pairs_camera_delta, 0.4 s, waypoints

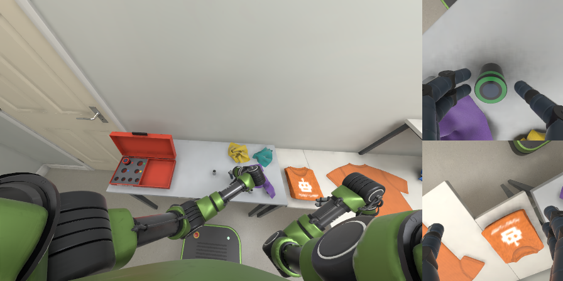R 556 313 622, 0 59 81, -87 -40 29, 126, tips 0 -75 146, 12 74 147, -12 74 147. L 157 253 864, 0 59 81, -70 -58 42, 56, tips 0 38 145, 12 -36 146, -12 -36 146. Base. Camera 881, 0 -59 -81

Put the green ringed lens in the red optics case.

R: position x=+0 y=+0 z=+0 middle middle_x=+0 middle_y=+0 middle_z=+0 | L: position x=-1 y=+2 z=-2 grip=+1 thumb thumb_x=+0 thumb_y=+0 thumb_z=+0 index index_x=+0 index_y=+0 index_z=+0 middle middle_x=+0 middle_y=+0 middle_z=+0 | base forward=+0 left=+0 turn_left=+0.0
